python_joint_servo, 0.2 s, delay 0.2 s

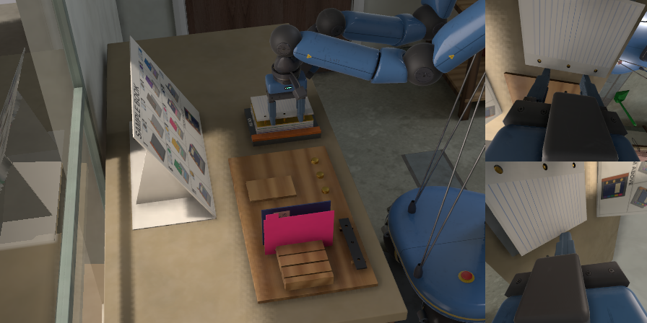R joints -15 9 102 -8 -72 -76, 615 -98 79, 64 4 -76, 77 0 64, 0. L joints -18 37 68 1 -104 -71, 615 34 76, 0 -2 -100, -100 0 0, 60. Torso joints 658. Base. Camera 877 1413 1109, -8 -76 -64, -99 14 -5
right.servo_j([-0.270, 0.164, 1.772, -0.138, -1.249, -1.319])
right.gripper.move(0.000)
left.servo_j([-0.320, 0.645, 1.180, 0.020, -1.821, -1.244])
left.gripper.move(0.060)
torso.move(0.658)
base.move(0.000, 0.000, 0.000)

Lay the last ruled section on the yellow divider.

right.servo_j([-0.271, 0.156, 1.741, -0.127, -1.206, -1.315])
left.servo_j([-0.320, 0.642, 1.145, 0.031, -1.777, -1.247])
